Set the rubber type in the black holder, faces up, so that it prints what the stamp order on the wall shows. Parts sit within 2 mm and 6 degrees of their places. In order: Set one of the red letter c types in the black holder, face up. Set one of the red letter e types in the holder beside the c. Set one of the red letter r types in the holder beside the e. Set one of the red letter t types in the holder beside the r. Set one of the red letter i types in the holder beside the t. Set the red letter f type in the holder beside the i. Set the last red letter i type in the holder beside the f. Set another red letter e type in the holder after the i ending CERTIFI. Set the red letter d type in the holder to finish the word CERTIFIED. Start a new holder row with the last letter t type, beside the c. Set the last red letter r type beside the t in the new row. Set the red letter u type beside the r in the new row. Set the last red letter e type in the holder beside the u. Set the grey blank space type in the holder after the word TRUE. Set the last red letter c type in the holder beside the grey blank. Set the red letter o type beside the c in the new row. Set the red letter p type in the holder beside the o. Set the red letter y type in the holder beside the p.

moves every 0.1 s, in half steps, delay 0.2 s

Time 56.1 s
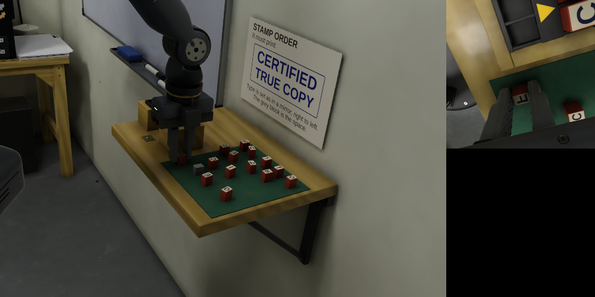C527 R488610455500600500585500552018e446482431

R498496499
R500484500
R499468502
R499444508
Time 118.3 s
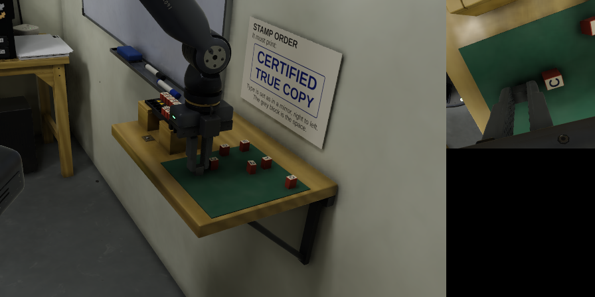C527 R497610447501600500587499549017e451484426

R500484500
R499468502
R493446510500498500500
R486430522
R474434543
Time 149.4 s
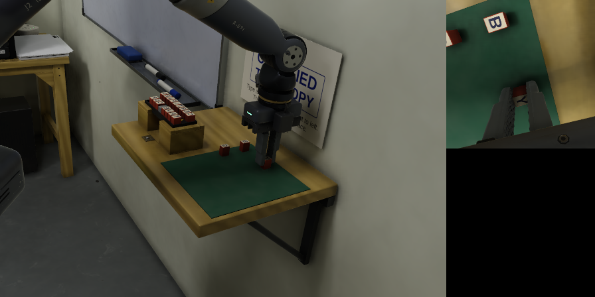C527 R531610458500600499585500553016e466504432

R476428513
R449424530
R424432547
R406448556
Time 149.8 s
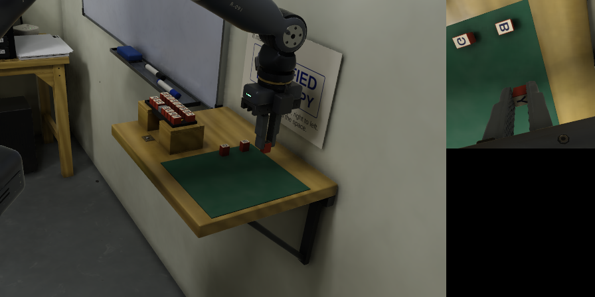C527 R529599459501600500585500553016e462497431

R400468560
R399482562
R397490563
R396498565
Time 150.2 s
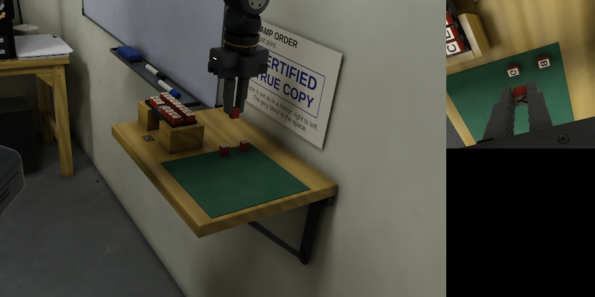C527 R510588471501600499585499553016e448485434

R394504564
R401508558
R406510556
R420512550
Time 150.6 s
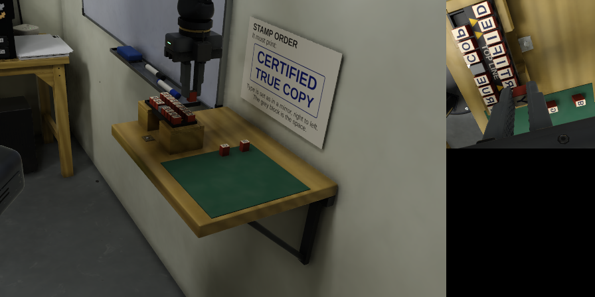C527 R487588486501600499585500553016e436480440

R440510536
R459508523
R476504513
R489502506500498500500
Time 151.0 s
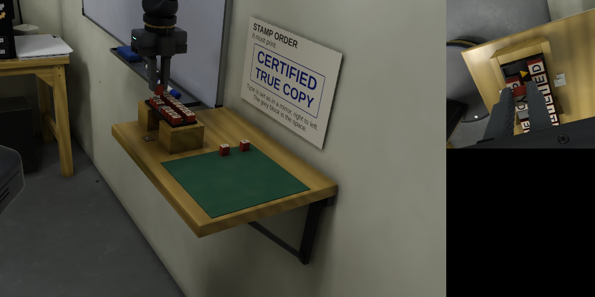C527 R470590496501600499585500553016e429479445

hold
hold
hold
hold
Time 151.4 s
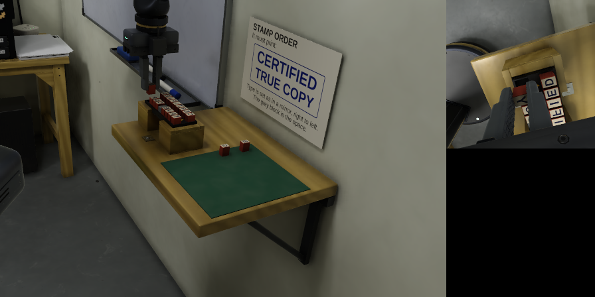C527 R466591499501600500585500553016e427479446

R501498498
R502500496
hold
R501498498
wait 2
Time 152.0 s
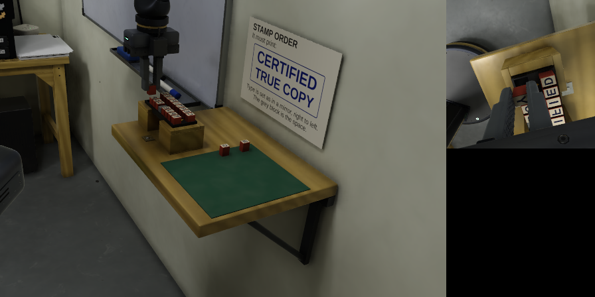C527 R467591498501600500585500553016e428479446

R500512500
R500524500
R498524499
R498518499
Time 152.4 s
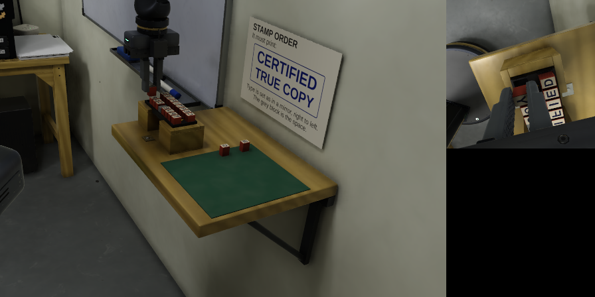C527 R467593498501600499585500553016e428479447

R498514499
R501512498
hold
R499500497
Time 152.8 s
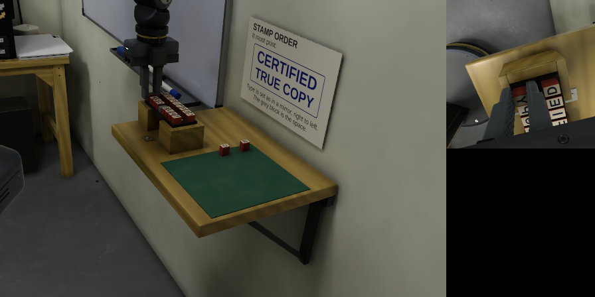C527 R467596499501600500585500553016e429481449

hold
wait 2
R501498498500500500510
R501498498500500500507
hold
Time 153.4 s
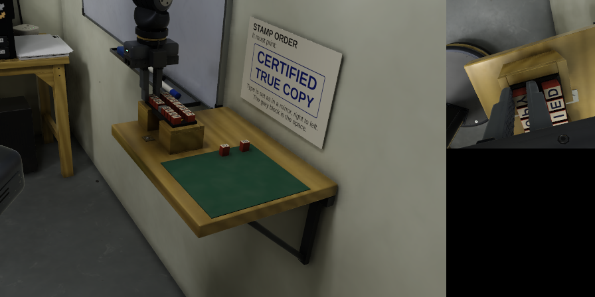C527 R467597499501600500585500553016e429482449

hold
R498498499
R498486499
R497468497500500500540
R492448490500500500540
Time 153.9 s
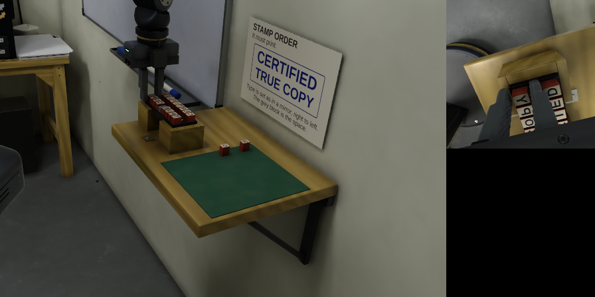C527 R467597499501600500585500553023e429481449

R486436478500500500540
R475436467500500500532
R469442457
R464450453
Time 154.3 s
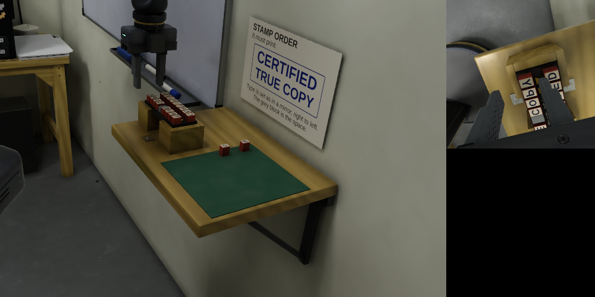C527 R465587496501600500585499553047e425476443

R468460455
R477470468
R487480481
hold
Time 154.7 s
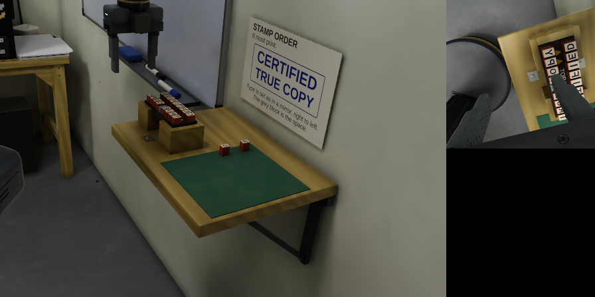C527 R458576487501600500585499553070e417468432

hold
R500498500
hold
hold
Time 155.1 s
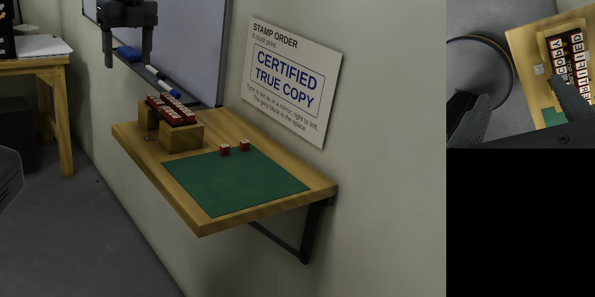C527 R456574484501600500585500553070e415467429

hold
hold
hold
hold
